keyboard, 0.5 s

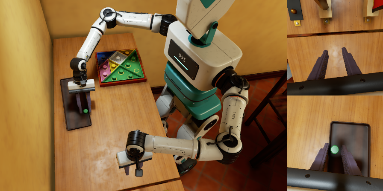R -226 1066 718, 9 91 -39, -97 0 -23, 36. L 34 978 364, 0 100 0, -95 0 -31, 40. Base. Camera 1096, 6 79 62, 100 -8 0

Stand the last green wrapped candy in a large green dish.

R> r7 x36
